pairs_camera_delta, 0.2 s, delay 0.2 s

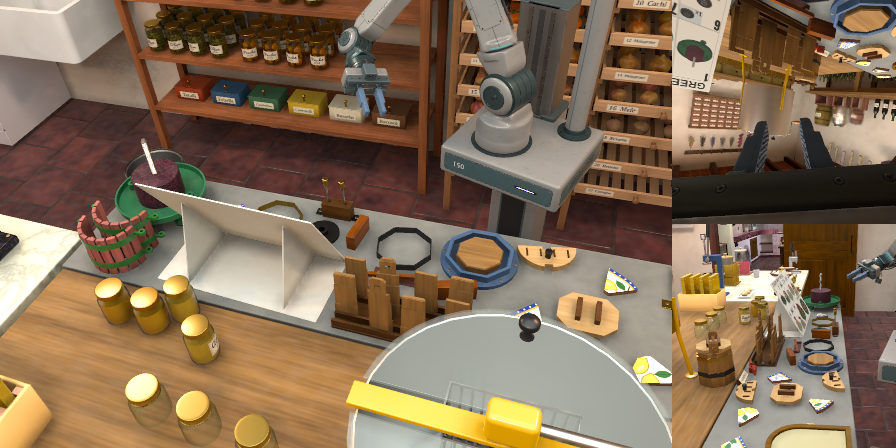R 93 -277 1501, 20 86 -47, 95 -6 30, 32. Base. Camera 1127, -8 -73 -68

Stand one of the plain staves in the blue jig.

position x=+9 y=+76 z=-63 rotation rx=+15.2 ry=-21.8 rz=+1.9 | base forward=+0 left=+0 turn_left=+0.0
